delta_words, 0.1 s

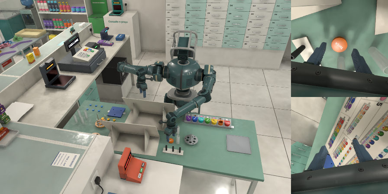R -85 1100 1530, 1 100 0, 41 0 -91, 64. L 121 1293 1205, 0 100 0, 65 0 76, 64. Base. Camera 1335, -3 60 80, 100 6 0

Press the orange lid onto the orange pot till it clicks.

R right 0 L down 14 B500500500
